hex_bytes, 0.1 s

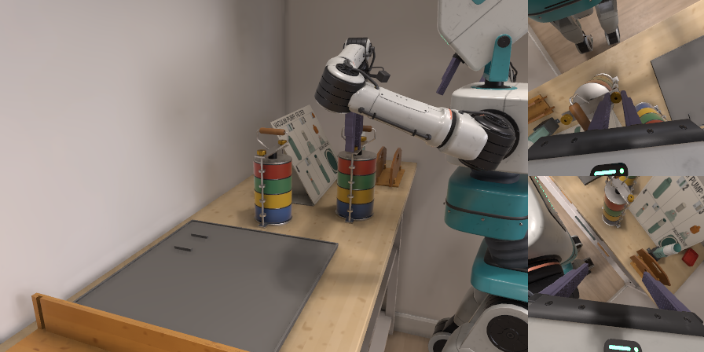R 593 178 1367, -39 92 1, -32 -15 94, 128. L 243 287 1185, 0 100 0, -65 0 -76, 24. Base. Camera 1376, -1 30 95, 100 2 0

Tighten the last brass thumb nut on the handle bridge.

8008008008008008000007FB7FE80080C806A4DFFF800800800
